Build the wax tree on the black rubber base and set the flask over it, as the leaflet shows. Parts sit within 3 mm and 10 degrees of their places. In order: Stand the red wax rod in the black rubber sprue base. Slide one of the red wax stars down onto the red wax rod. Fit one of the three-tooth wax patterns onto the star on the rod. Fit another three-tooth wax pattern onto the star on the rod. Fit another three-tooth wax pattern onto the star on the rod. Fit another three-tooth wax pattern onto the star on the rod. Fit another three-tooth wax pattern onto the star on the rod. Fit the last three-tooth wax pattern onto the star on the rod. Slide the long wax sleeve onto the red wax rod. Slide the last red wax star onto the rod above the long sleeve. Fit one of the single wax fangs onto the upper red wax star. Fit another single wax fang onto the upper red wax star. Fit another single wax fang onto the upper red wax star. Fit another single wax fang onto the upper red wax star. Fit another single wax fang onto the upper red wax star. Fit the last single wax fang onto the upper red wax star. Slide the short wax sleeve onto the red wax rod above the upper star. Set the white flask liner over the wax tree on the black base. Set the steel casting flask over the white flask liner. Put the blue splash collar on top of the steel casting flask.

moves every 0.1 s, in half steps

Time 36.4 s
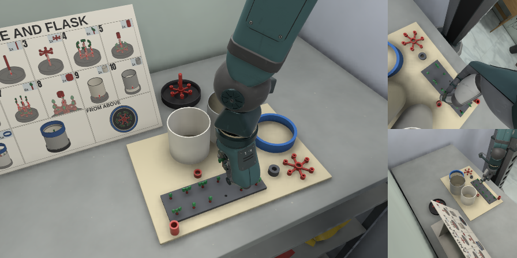C547 R512624342469580552541560431000t521525625i520540614m506540563e543483318

R475442601
R473452609502502501500
R467464613503502505500
R464476613505502507500
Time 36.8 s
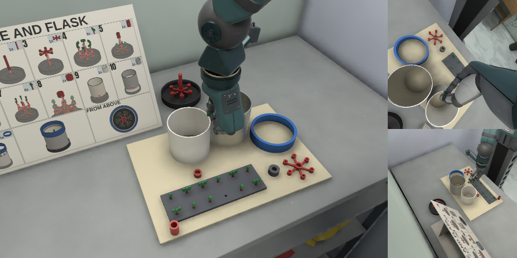C547 R507613365469579553539561431000t521525625i520540614m506540563e549481326

R459490614505502507500
R453504611505504504500
R451526607505506504500
R455544603505508504500
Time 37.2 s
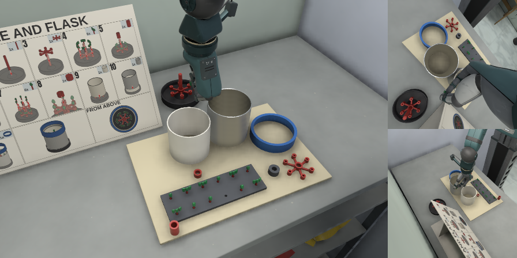C547 R497614388468577556535564432000t521525625i520540614m506540563e548492336

R462560593503508503500
R471566582502508501500
R478566565502508501500
R485560547
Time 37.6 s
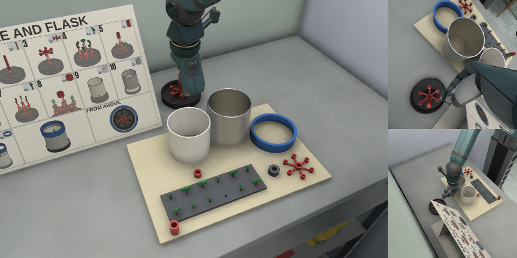C547 R491626406471576558531564430000t521525625i520540614m506540563e544514346

R490550528502502501500
R494538513502502501500
R499522504
hold
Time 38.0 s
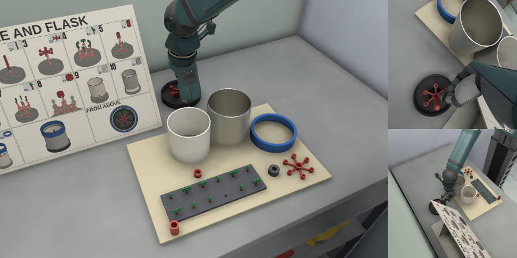C547 R490635410472576558530565430000t521525625i520540614m506540563e544524348

hold
hold
R498504499
R500508497
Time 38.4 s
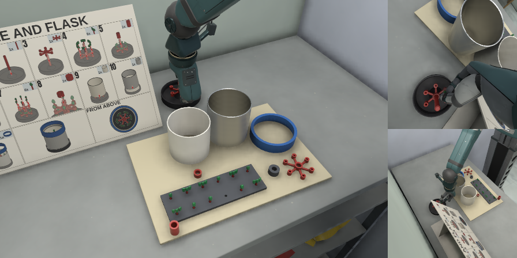C547 R490635410472576559529565430000t521525625i520540614m506540563e544524348

R501510498
R500508500
R500508500
R500510500
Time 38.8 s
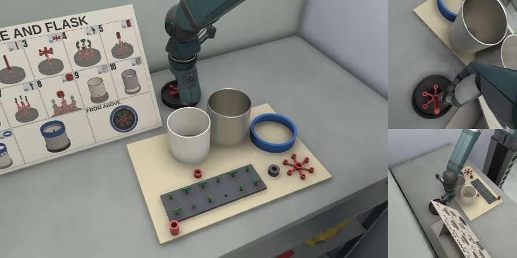C547 R490637410472576559529565430000t521525625i520540614m506540563e544526348

hold
hold
Rt501501500i500500499
hold
